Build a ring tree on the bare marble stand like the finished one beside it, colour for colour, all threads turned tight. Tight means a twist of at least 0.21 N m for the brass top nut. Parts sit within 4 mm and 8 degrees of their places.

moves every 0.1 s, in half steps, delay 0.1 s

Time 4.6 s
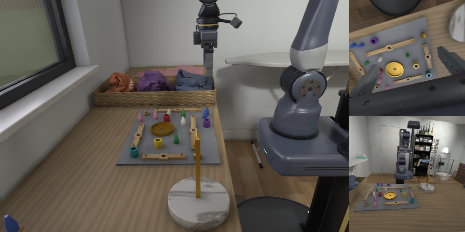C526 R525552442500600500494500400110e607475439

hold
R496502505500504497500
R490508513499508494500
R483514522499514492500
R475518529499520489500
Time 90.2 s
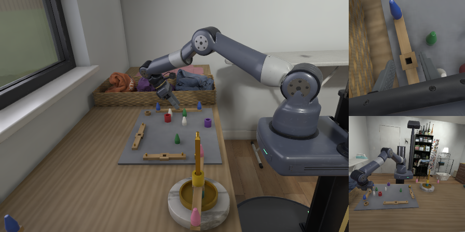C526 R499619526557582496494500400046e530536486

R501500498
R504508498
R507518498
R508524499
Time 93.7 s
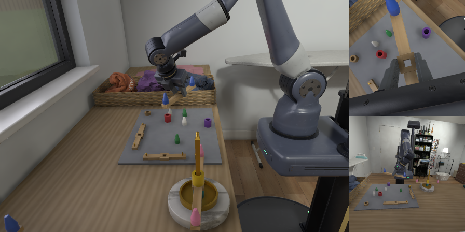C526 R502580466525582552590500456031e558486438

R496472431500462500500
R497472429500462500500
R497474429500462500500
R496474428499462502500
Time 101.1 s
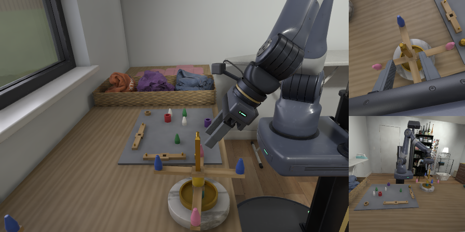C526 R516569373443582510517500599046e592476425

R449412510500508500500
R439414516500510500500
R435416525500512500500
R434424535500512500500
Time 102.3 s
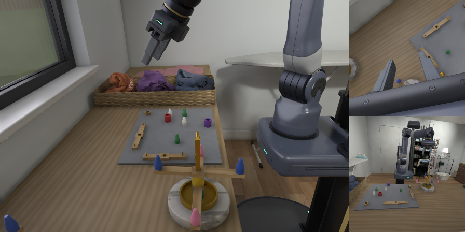C526 R482531411449582527547500588046e587476432

R480500609500518500500
R486508608502518501500
R490514609502518501500
R494522607500518500500
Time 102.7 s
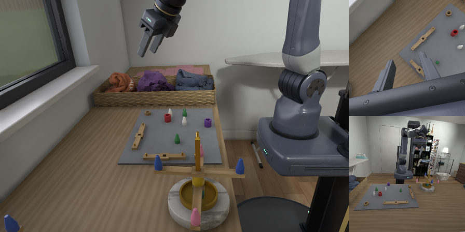C526 R478533434453582533558500581046e587476435

R498528606500520500500
R503536602502520501500
R507546600502518501500
R513554597500518500500
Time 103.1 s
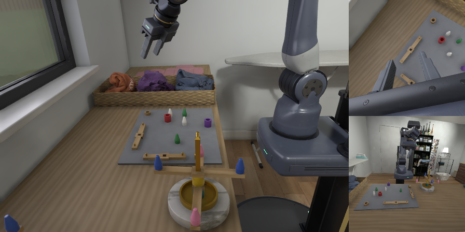C526 R478543460459582540570500571046e585476438

R515558588500518500500
R515566584502518501500
R518574578502518501500
R517580569500516500500
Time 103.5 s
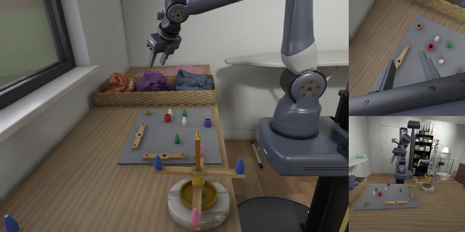C526 R481556476464582545578501562046e580477441

R516584561500514500500
R513592554500512500500
R512596550500512500500
R511598544500510500500
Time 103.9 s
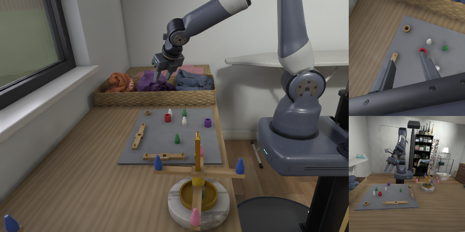C526 R484579489469582548585501553046e570481446

R511598537500510500500
R510598533500510500500
R508596532500508500500
R505592529500506500500
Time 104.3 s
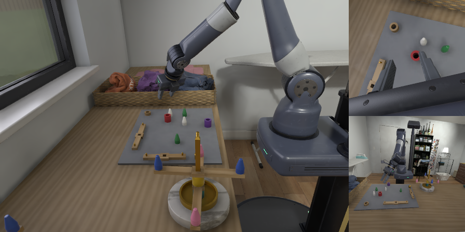C526 R485598496472582550588500548046e557488451

R505584527500506500500
R504566518
R501546511502502501500
R501522506
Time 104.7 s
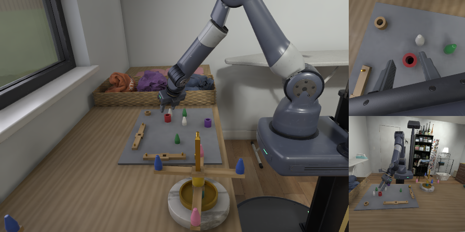C526 R486613500473582551589500545046e547495456

hold
R502498501
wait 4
R501498498
hold
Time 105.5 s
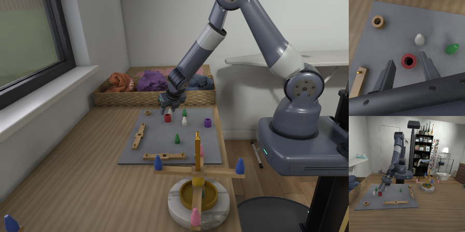C526 R486614500473581552589500545046e546496456

hold
hold
R502516504
R499534507
R498538509
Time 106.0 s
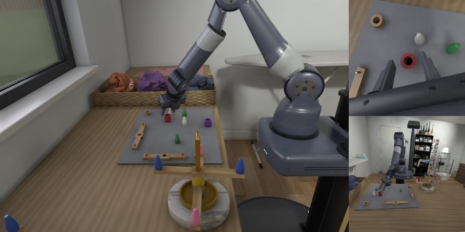C526 R485618501474581552589500545046e544498457

R498534506
R500520503
hold
hold
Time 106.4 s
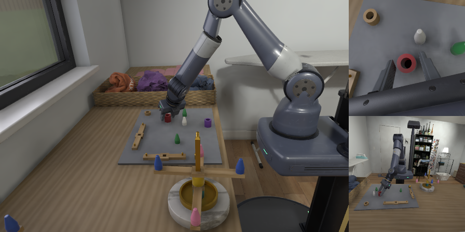C526 R485622502473581552589500545046e541501459

R501498498500500500474
hold
hold
hold
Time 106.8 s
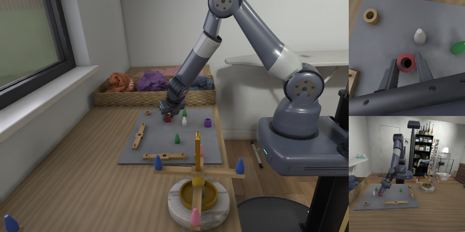C526 R485622502473581552589500545031e541501458

hold
hold
R503480500
R502462497
R503450480
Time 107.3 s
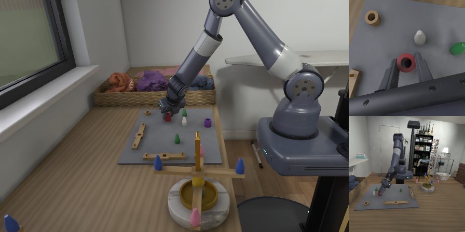C526 R485618502473581552589500545031e543499458

R504444460
R505444435
R504448414
R503454406
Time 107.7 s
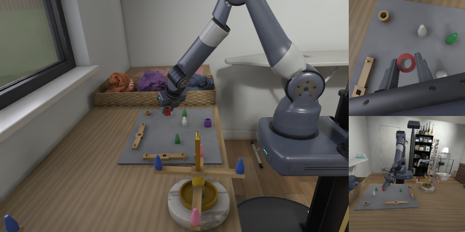C526 R486606488473581552589501545031e551491448

R503454403
R501454402
R502456404
R503456403
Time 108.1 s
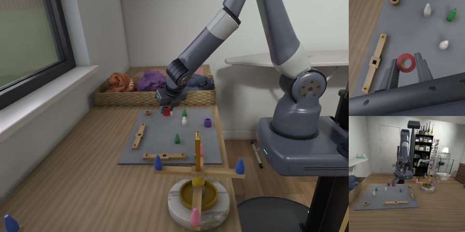C526 R486597467473581552589500545031e558486438

R507454404
R513456406
R516458406
R519458405
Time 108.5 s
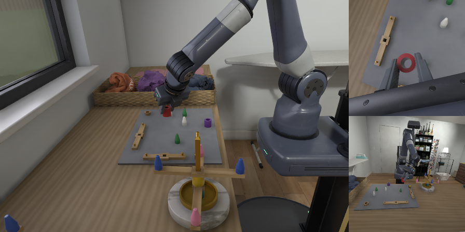C526 R489587445473582551589501545031e565483430

R523458406498502499500
R528458407
R531458410
R532458411
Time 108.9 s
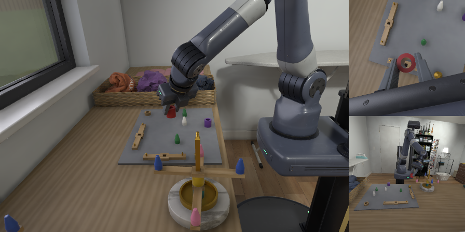C526 R495577422474582551589500545031e572481424

R534456412500500500500
R537456412
R537458412
R532456411
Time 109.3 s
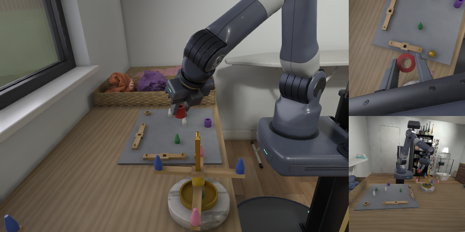C526 R503568402474582551589500545031e577481419

R528458413
R520464419
R515474433
R509488453
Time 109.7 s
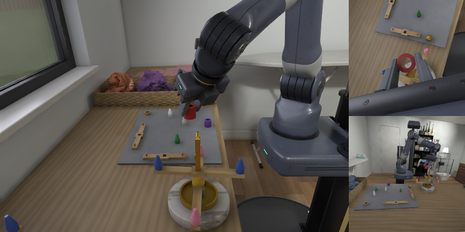C526 R507561386474582551589500545031e577482413

R506502469
hold
R501502498
hold
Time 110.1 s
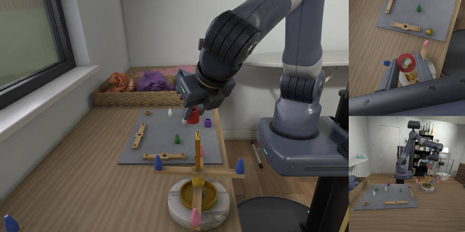C526 R508561382474582551589500545031e576483410

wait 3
R500500503
hold
hold
R500498503
hold
R502498501
R507500488
R511504473
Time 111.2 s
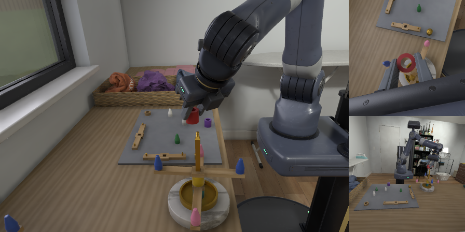C526 R508562382474582551589500545031e576483410

R512510469
R512514472
R507520485
R502524497
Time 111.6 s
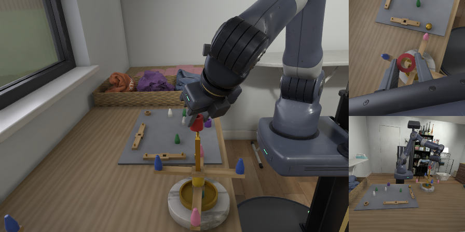C526 R510564375474582551589500545031e575485406

R502526501
R502528501
R500532503
R502536504
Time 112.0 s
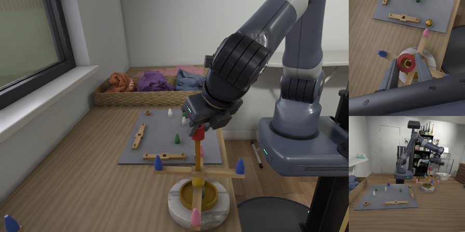C526 R510571375474582551589500545031e574487404

R500550503
R502564501
R502570501
R502566501
